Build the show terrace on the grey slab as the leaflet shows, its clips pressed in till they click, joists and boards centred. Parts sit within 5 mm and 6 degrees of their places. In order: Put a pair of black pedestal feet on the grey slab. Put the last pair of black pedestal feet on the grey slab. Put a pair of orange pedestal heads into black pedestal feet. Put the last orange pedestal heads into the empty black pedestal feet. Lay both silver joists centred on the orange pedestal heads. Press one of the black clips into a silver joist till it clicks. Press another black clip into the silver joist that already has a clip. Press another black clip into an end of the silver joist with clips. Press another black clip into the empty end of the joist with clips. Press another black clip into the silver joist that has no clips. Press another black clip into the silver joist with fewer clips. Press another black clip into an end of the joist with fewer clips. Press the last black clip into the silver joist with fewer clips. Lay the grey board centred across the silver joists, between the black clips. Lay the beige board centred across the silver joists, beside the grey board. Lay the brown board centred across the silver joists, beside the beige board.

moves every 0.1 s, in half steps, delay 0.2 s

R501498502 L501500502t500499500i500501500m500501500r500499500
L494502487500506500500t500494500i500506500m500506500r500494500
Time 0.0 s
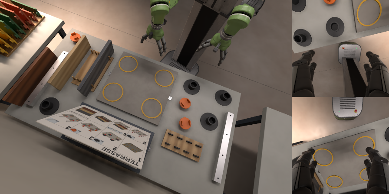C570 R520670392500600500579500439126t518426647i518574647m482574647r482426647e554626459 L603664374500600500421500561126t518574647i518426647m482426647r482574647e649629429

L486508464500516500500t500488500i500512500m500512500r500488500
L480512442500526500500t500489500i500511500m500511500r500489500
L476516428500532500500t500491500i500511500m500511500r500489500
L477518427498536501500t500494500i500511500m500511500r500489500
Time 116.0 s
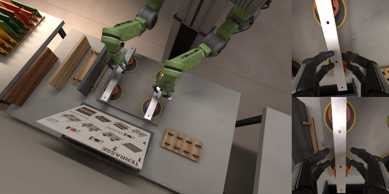C570 R468685362500600501592500462052t519466646i518534647m482534646r482466646e510647421 L534685320499600501579501439026t518521647i518478646m482479647r482522646e591639369

L508498438497536499500t500496501i500503501m500503501r500497501
L507498436500536500500t500493498i500510497m500511497r500490497
L505498437500536500500t500499500i500501500m500501500r500499500
L505498437497536499500i500499501
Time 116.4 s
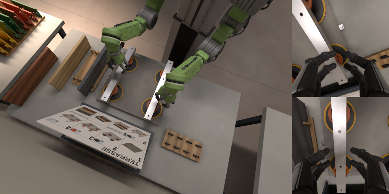C570 R468685362500600500592500462052t519466646i518534647m482534646r482466646e510647421 L535685307500600501559501420015t518516646i518484646m482485646r482515646e586640361

L506498439497534499500r500505502
R501498502 L508498438498534501500r500502501
L508498438498536501500
L506498439497536499500
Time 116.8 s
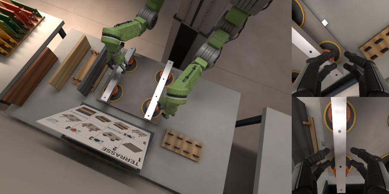C570 R468685362500600501592500462052t519466646i518534647m482534646r482466646e510647421 L536685294500600501539501408017t518517646i518484646m482484646r482517646e582639354

L505498437497536499500
L505500437498536501500
L506502439498536501500
L506506439498536501500
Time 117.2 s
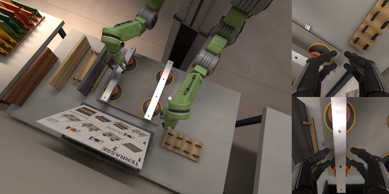C570 R468685362500600501592500462052t519466646i518534647m482534646r482466646e510647421 L537685278500600501509501400017t518517646i518483647m482483646r482517646e577638341

L508510438498536501500
L506516439498536501500
L506524439497534499500e490494454
L506542442496532500500
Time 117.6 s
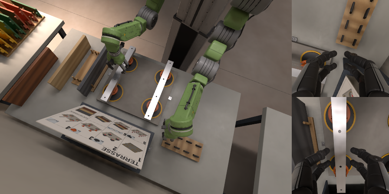C570 R468685362500600501592500462052t519466646i518534647m482534646r482466646e510647421 L538687266500600501485501401017t518517646i518483647m482483646r482517646e575636333

L505556452498530501500
L502552470498520501500
L501544487
L502526499
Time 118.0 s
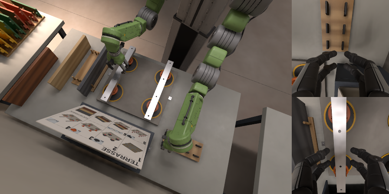C570 R468685361500600501592500462052t519466646i518534647m482534646r482466646e510647421 L539699253500600501462502408017t518517646i518483647m482483646r482517646e573633322

L502508503
L500500504
hold
hold
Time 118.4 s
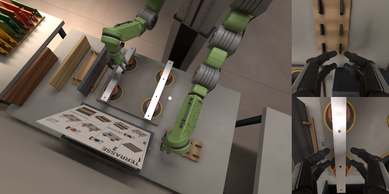C570 R468685362500600501592500462052t519466646i518534647m482534646r482466646e510647421 L539702253500600500461500408017t518517646i518483647m482483646r482517646e573634322

hold
hold
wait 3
L500498504
hold
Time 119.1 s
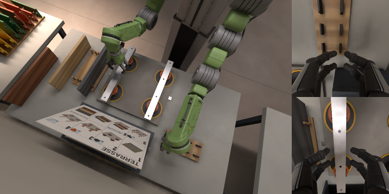C570 R468685362500600501592500462052t519466646i518534647m482534646r482466646e510647421 L539702253500600500462500408017t518517646i518483647m482483646r482517646e573634322

L499498503500502500500
R501498502 L501498502
hold
L502502503
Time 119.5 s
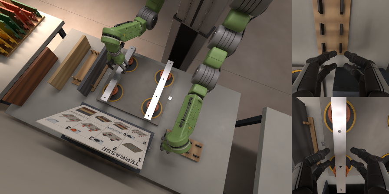C570 R468685361500600501592500462052t519466646i518534647m482534646r482466646e510647421 L539702253500600500461500408017t518517646i518483647m482483646r482517646e573634322

L501522502
L501544502498502501500
L501550502
L501542502
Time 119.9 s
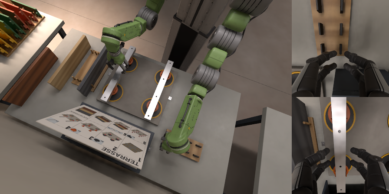C570 R468685361500600501592500462052t519466646i518534647m482534646r482466646e510647421 L539706253500600500461500408017t518517646i518483647m482483646r482517646e573634322

L501522502
hold
hold
hold
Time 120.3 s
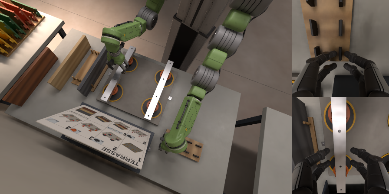C570 R468685361500600501592500462052t519466646i518534647m482534646r482466646e510647421 L539714253500600500460500408017t518517646i518483647m482483646r482517646e573635321

Lt500496500i500505500m500504500r500496500
hold
Lt500496500i500505500m500504500r500495500
Lt500496500i500505500m500504500r500495500
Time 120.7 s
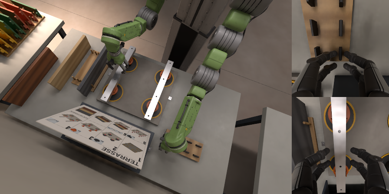C570 R468685361500600501592500462052t519466646i518534647m482534646r482466646e510647421 L539713253500600500460500408011t518514646i518487647m482486646r482514646e573635321

Lt500496500i500505500m500504500r500495500
Lt500498500i500503500m500504500r500495500
Lt500501500i500500499m500504500r500495500
Lm500504500r500495500
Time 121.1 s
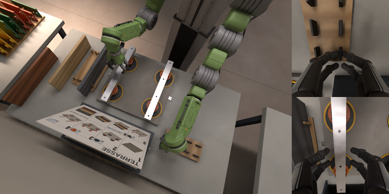C570 R468685361500600501592500462052t519466646i518534647m482534646r482466646e510647421 L539713253500600500460500408006t518511647i518489647m482490646r482509647e573635321

Lm500505500
Lt500493497i500510496m500507496r500493496
Lt500483492i500524488m500521488r500479487
Lt500475486i500534479m500532478r500468477
